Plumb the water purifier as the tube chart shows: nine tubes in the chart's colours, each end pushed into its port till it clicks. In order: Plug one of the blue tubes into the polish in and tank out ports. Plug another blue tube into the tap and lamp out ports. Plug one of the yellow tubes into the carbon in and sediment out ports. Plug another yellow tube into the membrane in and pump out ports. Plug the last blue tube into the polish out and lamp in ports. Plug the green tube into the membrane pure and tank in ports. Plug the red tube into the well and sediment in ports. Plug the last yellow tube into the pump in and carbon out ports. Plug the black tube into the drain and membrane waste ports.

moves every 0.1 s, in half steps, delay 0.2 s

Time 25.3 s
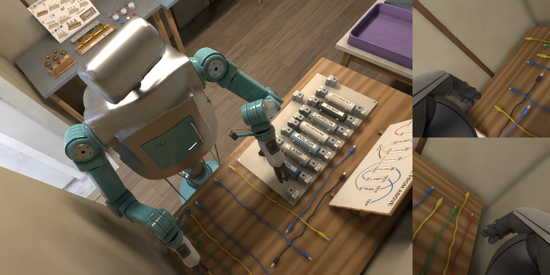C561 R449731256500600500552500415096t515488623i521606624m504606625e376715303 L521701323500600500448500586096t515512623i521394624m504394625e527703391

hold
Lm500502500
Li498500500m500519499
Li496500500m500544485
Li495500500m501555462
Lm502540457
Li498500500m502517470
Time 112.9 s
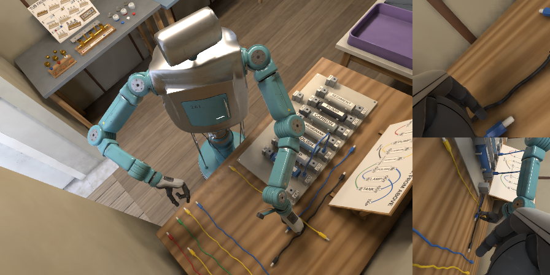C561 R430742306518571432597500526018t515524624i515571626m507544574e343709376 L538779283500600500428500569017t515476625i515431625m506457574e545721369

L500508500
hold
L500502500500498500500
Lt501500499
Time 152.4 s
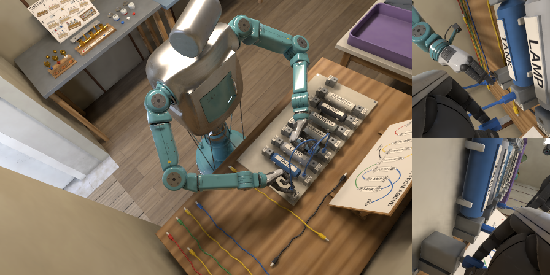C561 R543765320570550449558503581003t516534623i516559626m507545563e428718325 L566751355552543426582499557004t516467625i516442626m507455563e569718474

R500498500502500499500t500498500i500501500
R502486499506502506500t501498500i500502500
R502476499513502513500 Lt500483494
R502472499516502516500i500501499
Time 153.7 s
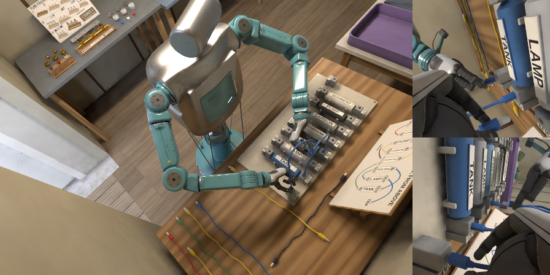C561 R543760320562564455559500581009t515530624i516564625m507544570e431713323 L566751355552543426582499557004t515467624i516442626m507455563e569718474

Rt500503500i500496500
hold
Rt500503500i500496500
Ri500496500
Rt499502500i500496500
Rt500502500i501496500
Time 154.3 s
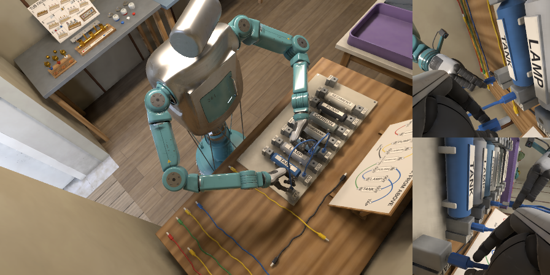C561 R543760320562564455559500581005t515532624i516561625m506544574e431713323 L566751355552543426582499557004t515467624i516442626m507455563e569718474

Rt500503500i501496500
Ri500496500
Rt500503501i499500500
Rt500501500i500497499
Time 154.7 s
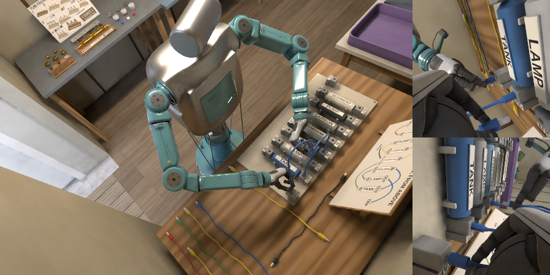C561 R543760320562564455559500581000t515535624i516556626m506544574e431713323 L566751355552543426582499557004t515467624i516442626m507455563e569718474

Rt500506498i501492497m500500497
Rt500505498i501493498
Rm500500497
Rm500500497
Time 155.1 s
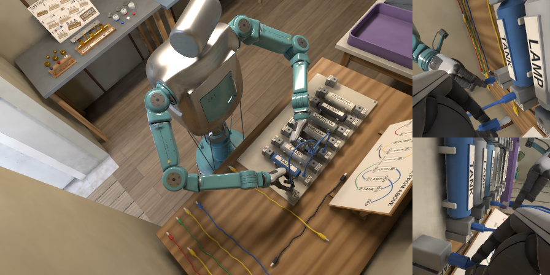C561 R543760320562564455559500581000t515536624i516555626m506544574e431713323 L566751355552543426582499557004t515467624i516442626m507455563e569718474

R500502500i501494498m500500497
R500506500m500500497 Lt502483494
R497514499i501493498m500500497
R495520497t501506498
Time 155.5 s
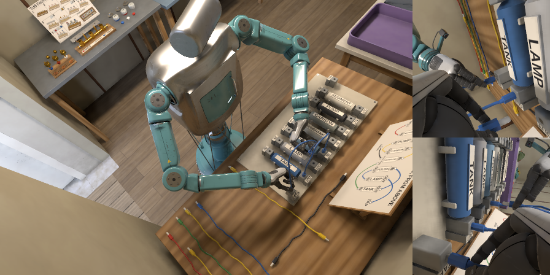C561 R543760320562564455559500581000t515536624i516555625m506544569e431713323 L566751355552543426582499557004t515467624i516442626m507455563e569718474

R493526498t501507498i501492497m500500497
R492528496t502508498i501490497
R492530496t503509498m500501497
R491534497t503510497i502488496
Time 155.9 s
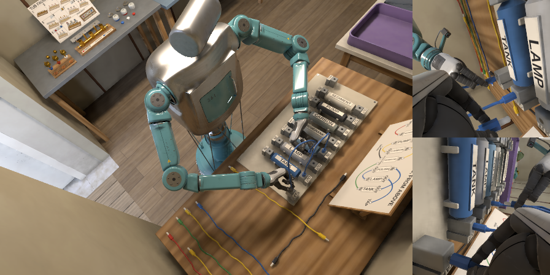C561 R543761320563563455559499581000t513536624i516555626m506544566e431714323 L566751355552543426582499557004t515467624i516442626m507455563e569718474

R491534497i502487495
R492530494m500500499
hold
hold
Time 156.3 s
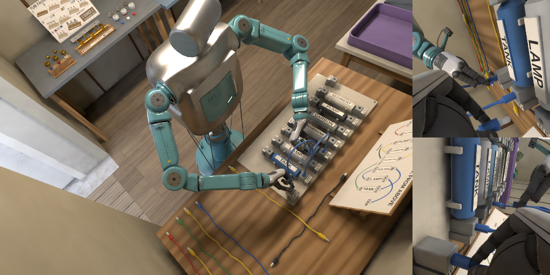C561 R543763320564562455559498581000t512538624i516556626m506545564e430715323 L566751355552543426582499557004t515467624i516442626m507455563e569718474

hold
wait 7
Lt503483494
hold
hold
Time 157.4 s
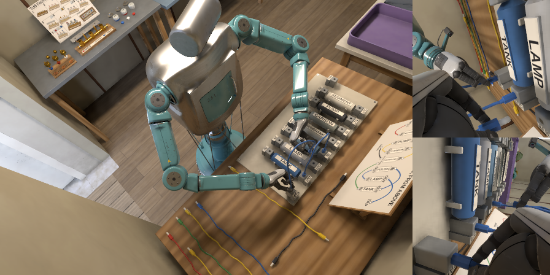C561 R543763320564562455559498581000t512538623i516556626m506545563e430715323 L566751355552543426582499557004t515467624i516442626m507455563e569718474

hold
hold
hold
R491526497i502487496
R492524496t503503499i501494498m500500502 L501502497
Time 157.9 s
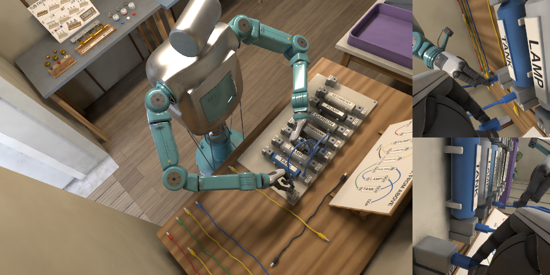C561 R543763320564562455559498581000t512538623i516556626m506545563e430715323 L566751355552543426582499557004t516467624i516442626m507455563e569718474

R495518497501500504500t503493500i500505499m500499504 L504506494
R496512499t503487501i499512499m500499509 L511510490
R492502503500500500500t502486501i499513499m500499505 L515516482501500502500
R489488510t501492501i500511500 L520524478501500504500
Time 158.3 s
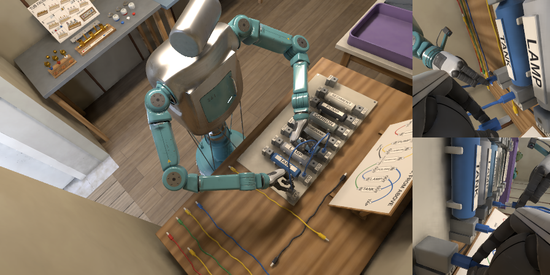C561 R543763320564563455559498581000t513537623i516557626m506545565e430715323 L566752355552543426582499557004t516467624i516442626m507455563e569718473

R479476520t500497500i500504500m500500502 L520526478
R466472524 L520526483501500502500
R453464530i500498500m500500502 L515520487
R446456533m500500502 L508512493
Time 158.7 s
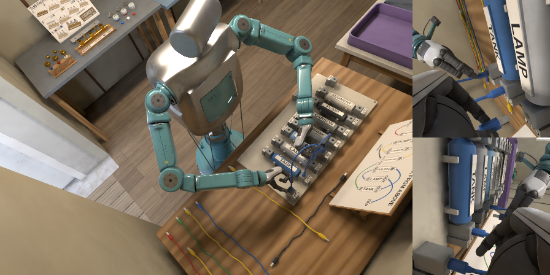C561 R540761322564562455559498581018t515524624i515571625m506544571e427715323 L570756351551545427582500557004t516467624i516442626m507455563e571716468

R448450528m500500502 L504506499
R454450520
R468460511
R482476504
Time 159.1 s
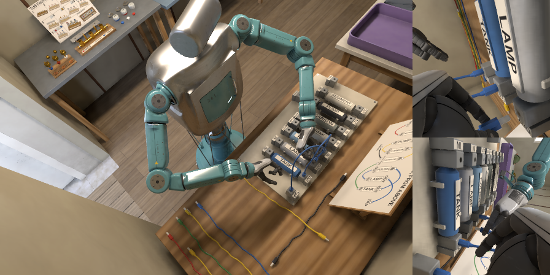C561 R528750329564562455559498581017t515524624i515570625m506543574e415713322 L573759349551545426582501557004t516467624i516442626m507455563e572713465

R492488501
hold
hold
hold
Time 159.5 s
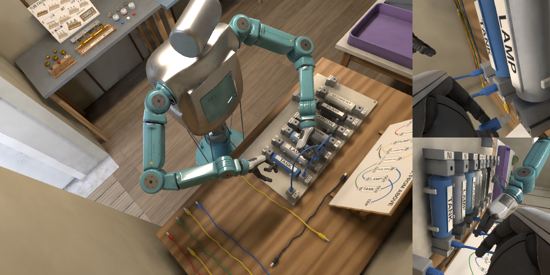C561 R524745330564563455559498581017t515524624i515570625m506543574e410711321 L573759349551545427582501557004t516467624i516442626m507455563e572713465

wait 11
L497504499501500497500
L497506499503500495500
L497508499503500495500t500483495
L498508501503500497500
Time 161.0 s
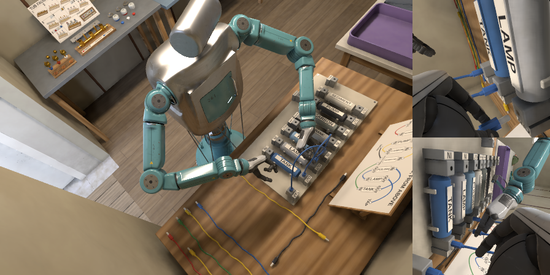C561 R524746330564563455559498581017t515524624i515570625m506543574e410710321 L573760349551545427582500557004t516467624i516442626m507455563e571714465

hold
hold
hold
hold
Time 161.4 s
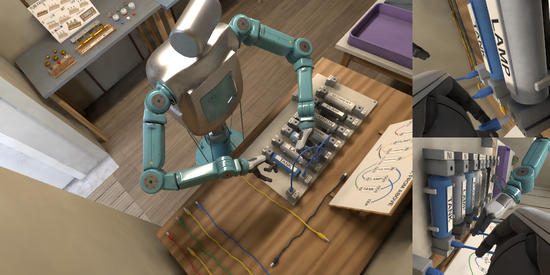C561 R524746330564563455559498581017t515524624i515570625m506543574e410710321 L572761349552545428582497557004t515467625i516442626m507455563e571715465

hold
hold
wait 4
L500502500497500499500
L498502501496500499500t502483494
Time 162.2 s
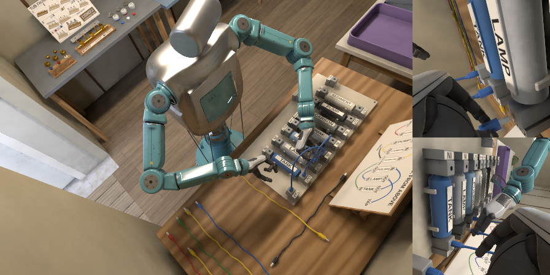C561 R524746330564563455559498581017t515524624i515570625m506543574e410710321 L572761349552545428582497557004t515467625i516442626m507455563e571715465

L498506501496500501500
L501512502
L501514502
L500512500
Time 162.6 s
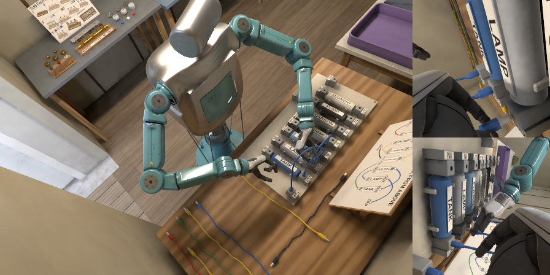C561 R524746330564563455559498581017t515524624i515570625m506543574e410710321 L572762349552544427582498557004t516467625i516442626m507455563e570716465

L500512500
L501514502
L501516504
L502518506
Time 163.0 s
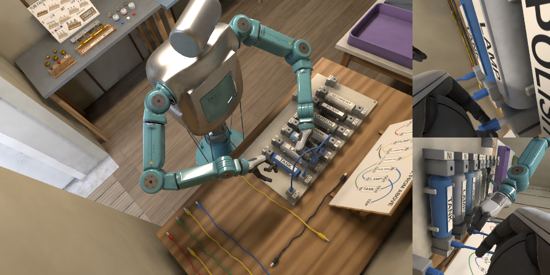C561 R524746330564563455559498581017t515524624i515570625m506543574e410710321 L572764349552543426582498557004t515467624i516442626m507455563e570717465

hold
hold
hold
hold
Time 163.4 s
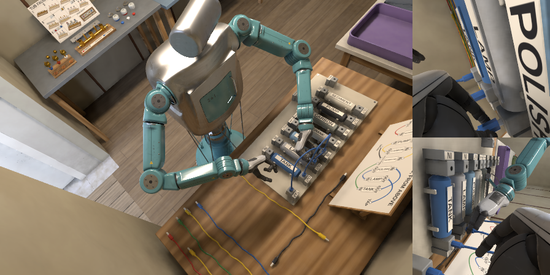C561 R524746330564563455559498581017t515524624i515570625m506543574e410710321 L572765349552543426582499557003t515466624i516442626m507455563e569717465

L503506501t502492498i502509497
L501504502t501500500i500501500
L500500500t500501500i500499500
L499494498505500503500t500501500i500499500
L501482496514500510500t500502500i500498500
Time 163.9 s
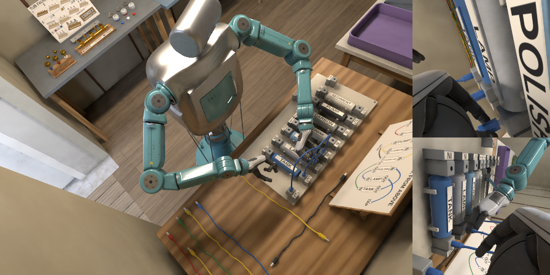C561 R524746330564563455559498581017t515524624i515570625m506543574e410710321 L572765349552543426582499557005t515467625i516441626m507455563e569717465

L501474496521500518500t500502500i500498500
L503472497523500520500t500504499i499496499e532408462
L504478499522498516500e522416463
L502488499514498510500t500501500m500502503e511448475
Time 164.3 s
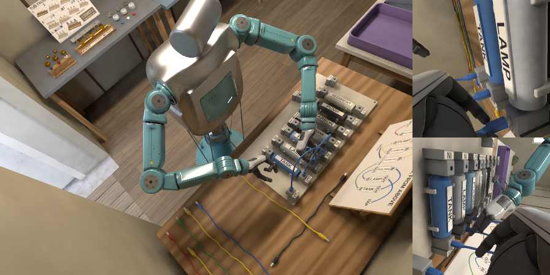C561 R524746330564563455559498581017t515524624i515570625m506543574e410710321 L572763349549553431582499557009t515470625i516438626m507455563e573709461

L500496500t500499500m500501504e503480491
Lm499501507e501496497
Li500501500m499500506
Lm500500503
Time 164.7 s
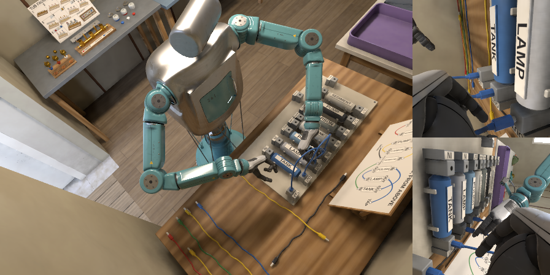C561 R524746330564563455559498581017t515524624i515570625m506543574e410710321 L573760349545564437582500558011t515472624i515435625m507456566e576697456

Lt500498500i500502500m500500505
Lt500496500i500505500
hold
Lt500496500i501505500
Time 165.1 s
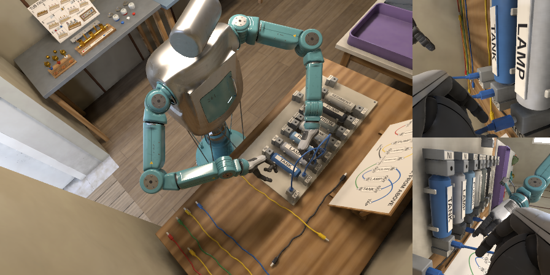C561 R524746330564563455559498581017t515524624i515570625m506543574e410710321 L572760349545564437582500558009t515470624i515436625m506457573e576697456

Lt500497500i501505500
Lt500497500i501505500
Lt500497500i500505500
Lt500496500i500505500
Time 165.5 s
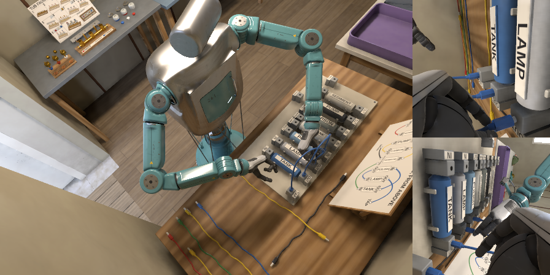C561 R524746330564563455559498581017t515524624i515570625m506543574e410710321 L572760349545564437582500558001t515466624i516442626m506457575e576697456

Lt501500500i500502499
Lt501494499i501507498m500500499
Lt501490497i502511496m500500497
L500500500t501489497i502512496
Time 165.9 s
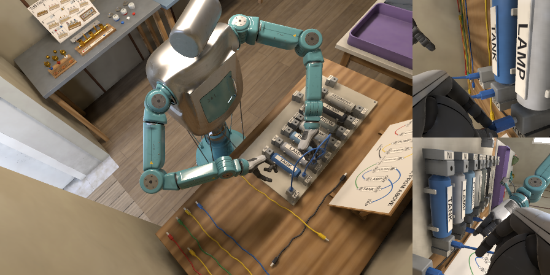C561 R524746330564563455559498581017t515524624i515570625m506543574e410710321 L572760349545564437582500558000t515465625i516445626m506457575e576697456

Lt501489497m500500497
Lm500500497
Li502512496m500500497
L500504500m500500497
L500506500t501489496m500500497
L501514504t501488496i502513495m500500497e498508501
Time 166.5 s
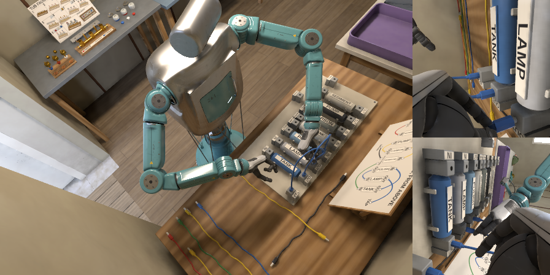C561 R524746330564563455559498581017t515524624i515570625m506543574e410710321 L572760349545564437582500558000t515464625i516446626m506457569e576697456

L504520505m500500497e497514503
L504526507e495518504
L503532509m500499498e495520504
L504534511
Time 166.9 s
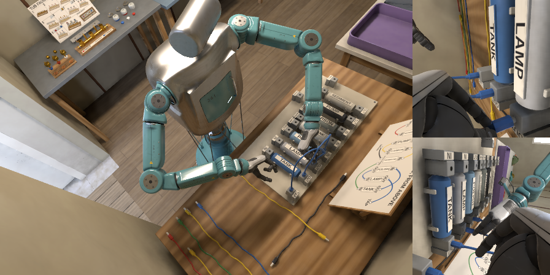C561 R524745330564562455559498581017t515524624i515570625m506543574e410710321 L573761349545563436582501558000t514464624i516446626m506457565e576698456

L504536511
L503536509
L504530507
L505530509
